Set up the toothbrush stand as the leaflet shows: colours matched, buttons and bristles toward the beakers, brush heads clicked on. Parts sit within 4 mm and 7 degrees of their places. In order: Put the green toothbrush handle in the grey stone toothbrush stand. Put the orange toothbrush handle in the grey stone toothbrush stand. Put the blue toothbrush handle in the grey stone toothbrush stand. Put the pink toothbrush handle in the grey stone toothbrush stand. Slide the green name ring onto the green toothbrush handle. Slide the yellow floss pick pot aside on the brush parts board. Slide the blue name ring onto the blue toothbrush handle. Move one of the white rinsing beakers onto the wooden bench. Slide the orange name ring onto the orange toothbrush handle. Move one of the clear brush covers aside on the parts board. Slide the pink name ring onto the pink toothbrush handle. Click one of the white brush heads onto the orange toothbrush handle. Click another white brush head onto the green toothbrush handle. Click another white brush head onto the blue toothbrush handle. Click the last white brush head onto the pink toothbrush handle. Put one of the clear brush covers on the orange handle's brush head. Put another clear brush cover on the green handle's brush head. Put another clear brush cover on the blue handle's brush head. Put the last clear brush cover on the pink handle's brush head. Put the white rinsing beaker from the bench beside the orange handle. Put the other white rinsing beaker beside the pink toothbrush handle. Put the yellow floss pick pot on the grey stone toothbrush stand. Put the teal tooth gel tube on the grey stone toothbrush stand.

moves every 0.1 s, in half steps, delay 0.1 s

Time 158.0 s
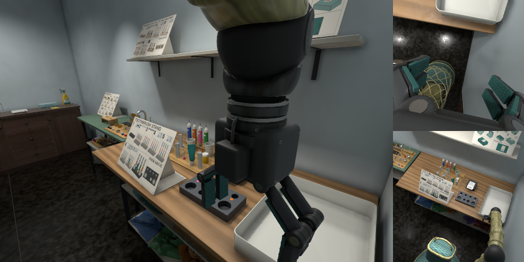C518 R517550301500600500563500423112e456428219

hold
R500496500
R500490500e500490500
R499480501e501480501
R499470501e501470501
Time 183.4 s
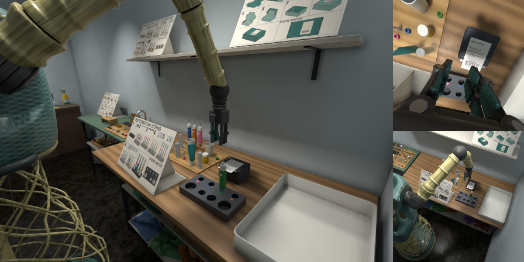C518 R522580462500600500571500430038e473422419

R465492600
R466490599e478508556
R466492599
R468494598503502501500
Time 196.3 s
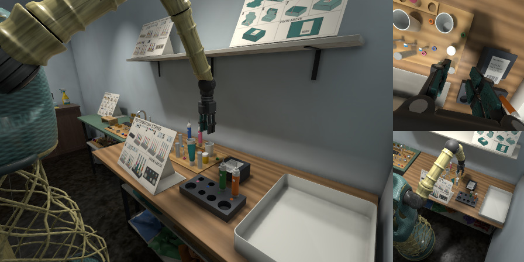C518 R508575491500600500570500429043e464420434

R462500599
R462500599
R460500601
R457500600
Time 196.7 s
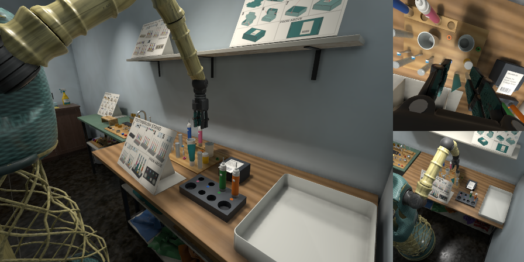C518 R499576513500600500570500429043e458424448

R458502597
R455502597
R451500595
R443498593
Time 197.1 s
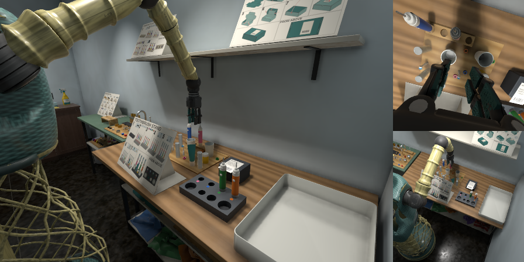C518 R490576532500600500570500429043e449429462

R438494589
R441496587502502499500
R449496589
R474500586
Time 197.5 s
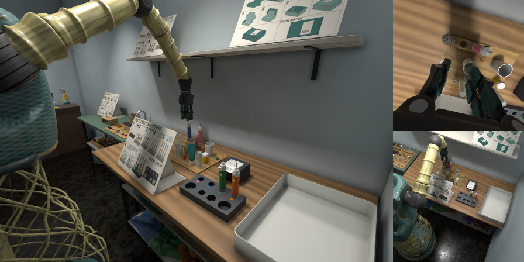C518 R477575554500600500570500428043e439434473

R507508578
R529512560
R531512537
R520506518
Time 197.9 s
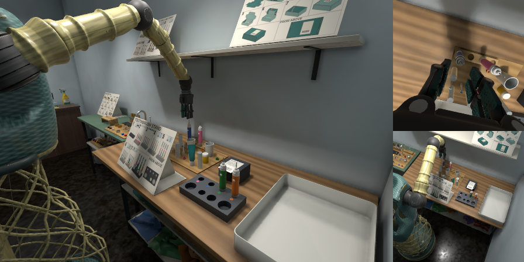C518 R482578565500600500570500428043e439446479

R506500505
hold
hold
hold
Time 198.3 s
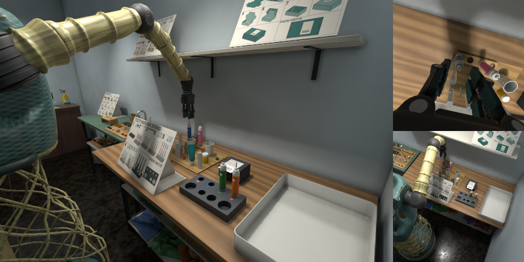C518 R482577566500600501570500428043e440447479

hold
hold
R502500499
R502500499
hold
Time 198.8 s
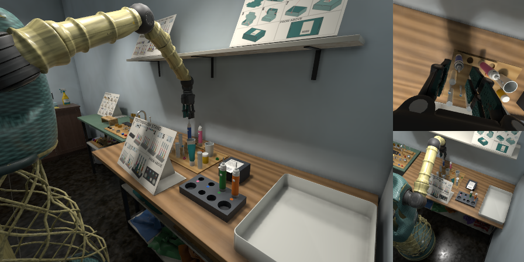C518 R482577566500600501570500428043e440447479

hold
R499520498
R499546498
R499570498
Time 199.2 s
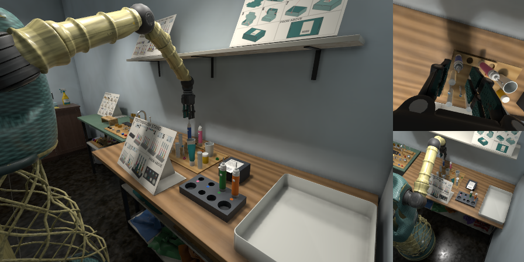C518 R482582565500600500570500428043e440450480

R500580500
R498572501
R498554501
R500536500
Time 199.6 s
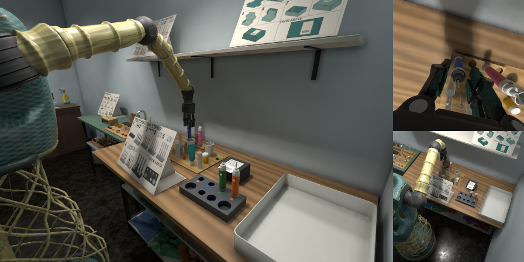C518 R482597566500600500570500428043e442461483

R499524498e510518498
R500510500e509508496
Re502502499
hold
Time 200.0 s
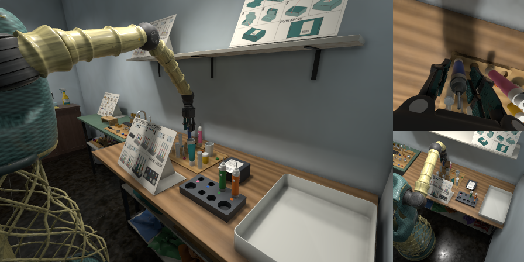C518 R483601565500600501570500428043e443464483

R497498499500500500460
R500498500500500500460
R500500500500500500460
R500500500500500500474
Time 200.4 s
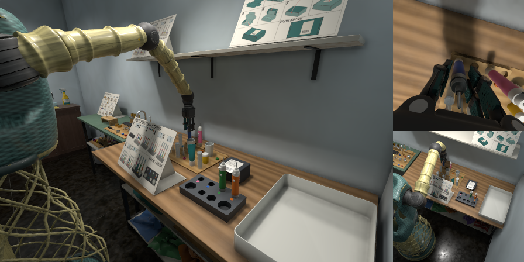C518 R482601565500600501570500428026e443464483

hold
hold
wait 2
R499474498
R501448494
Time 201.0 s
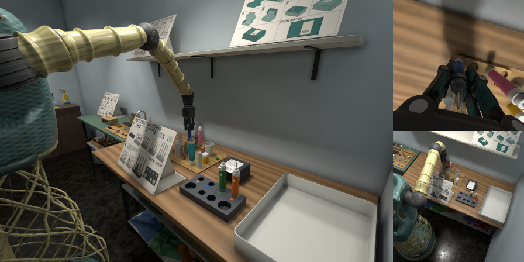C518 R482599565500600501570500428025e443462483

R511430473
R521430449
R531430432
R531436422
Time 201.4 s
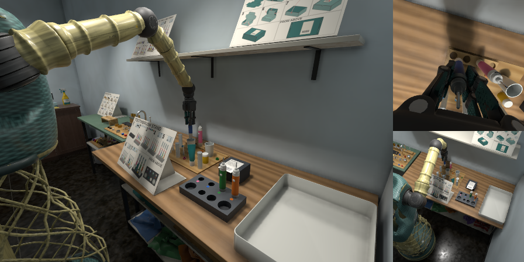C518 R487584556500600501570501428025e445446475

R531444415
R528454410
R526470404
R525484400498498501500
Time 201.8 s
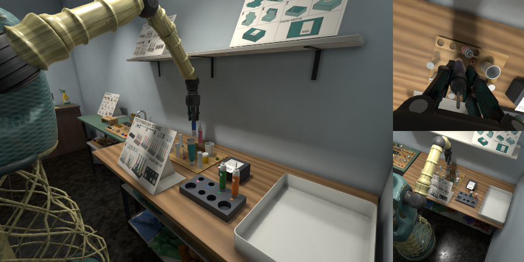C518 R494574534500600501570501428025e450431463

R524492398
R524496398
R522494398
R522492398
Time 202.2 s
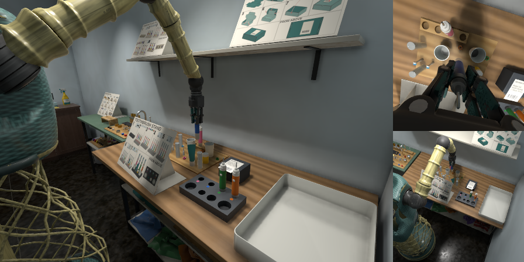C518 R499573514500600501570501429025e455423450

R520490399
R519490397500498500500
R517492398
R514496398e524476432
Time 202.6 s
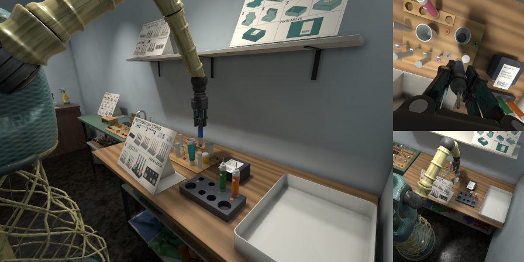C518 R503572491500600502571501430025e460415435

R514502398
R517510398498498501500
R517518398
R515522399
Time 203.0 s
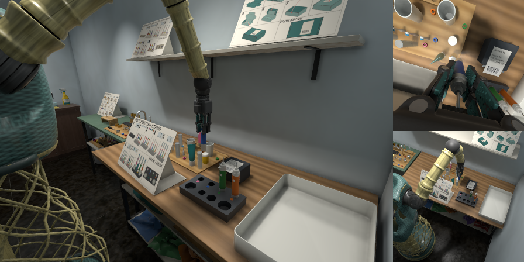C518 R507574469500600501572501430025e466413421

R515526402
R513530403
R512536404
R511538407
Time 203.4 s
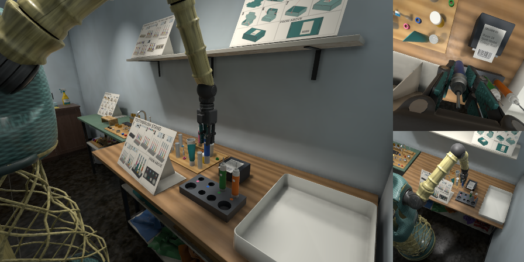C518 R510581447500600501572501430025e472415409

R510536413
R511528424
R509518445
R505510465
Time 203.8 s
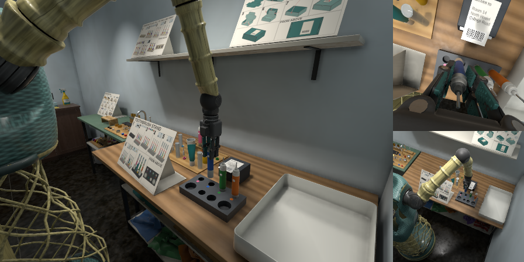C518 R513588431499600501572501430025e477419400

R503502486
hold
R498498501
hold
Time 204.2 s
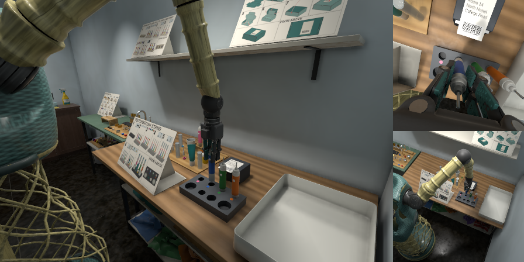C518 R514588429500600501572501430025e478419399

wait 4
R498498501
hold
hold
R498514501500498500500
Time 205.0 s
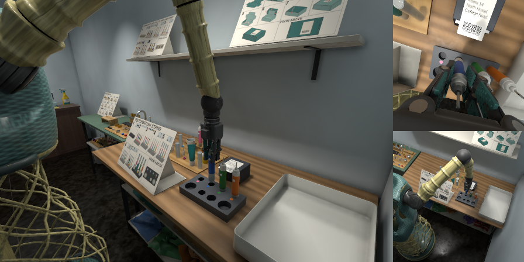C518 R514588429500600501572501430025e478419399

R498530501
R498532501
R498520501
R497508499
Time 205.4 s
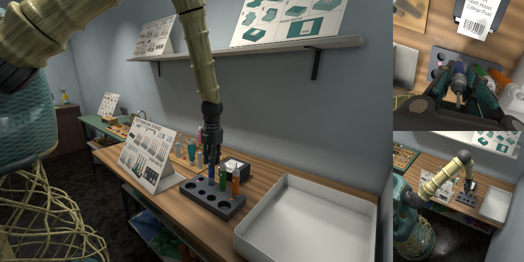C518 R514594429499600501572501431025e480424402

hold
hold
hold
R500512500
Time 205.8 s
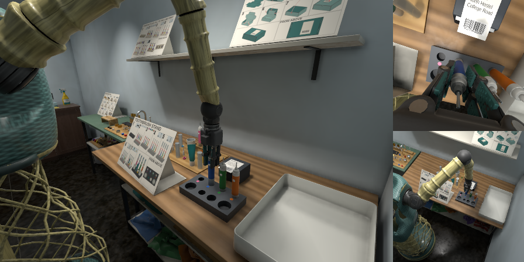C518 R513595429500600501572501431025e480424402

R500524500
R498526501
R498520501
R498510501
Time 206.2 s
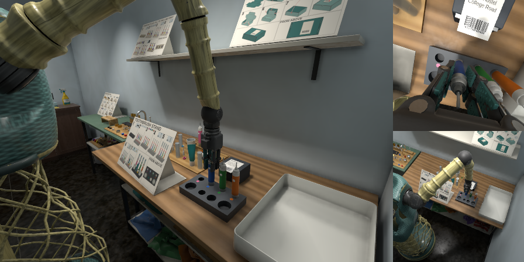C518 R514600429499600501572501431025e483428404

hold
hold
R499502498500500500517
hold
